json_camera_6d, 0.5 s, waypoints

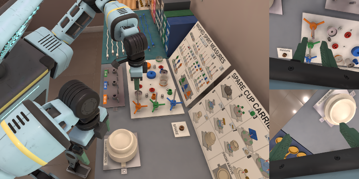R -118 166 568, 4 70 71, 41 -66 63, 110. L 10 -23 821, 3 69 72, -1 -72 69, 30. Base. Camera 755, -4 -70 -71
{"right": {"position": [-0.118, 0.166, 0.568], "rotation": [-0.911, -0.268, 0.313, 0.410, -0.663, 0.626], "gripper": 0.110}, "left": {"position": [0.010, -0.023, 0.821], "rotation": [-0.999, 0.029, 0.018, -0.008, -0.720, 0.694], "gripper": 0.030}, "base": [0.000, 0.000, 0.000]}

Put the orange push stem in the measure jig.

{"right": {"position": [-0.118, 0.166, 0.568], "rotation": [-0.911, -0.268, 0.313, 0.411, -0.663, 0.626], "gripper": 0.110}, "left": {"position": [0.012, -0.012, 0.830], "rotation": [-0.999, 0.029, 0.022, -0.006, -0.717, 0.697], "gripper": 0.030}, "base": [0.000, 0.000, 0.001]}
